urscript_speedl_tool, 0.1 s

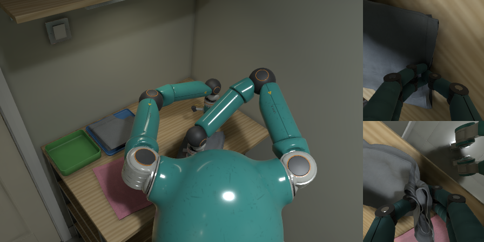R 90 961 773, 4 98 20, -15 21 -97, 0, tips 0 -10 145, 12 4 147, -12 5 147. L 162 994 1026, -2 99 -14, 14 14 98, 0, tips 0 5 145, 12 -2 147, -12 1 145. Base. Camera 1820, 3 67 74, 100 -4 0

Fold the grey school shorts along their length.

speedl(in_tool([0.000, 0.000, 0.000, 0.00, 0.00, 0.00]), a=5) # right
rq_move(254) # right
set_thumb([0.000, 0.000, 0.000]) # right
set_index([0.000, 0.000, 0.000]) # right
set_middle([0.000, 0.000, 0.000]) # right
speedl(in_tool([0.001, 0.015, 0.002, 0.00, 0.00, 0.00]), a=5) # left
rq_move(255) # left
set_thumb([0.000, 0.000, 0.000]) # left
set_index([0.000, 0.000, 0.000]) # left
set_middle([0.000, 0.000, 0.000]) # left
set_base([0.000, 0.000, 0.00])
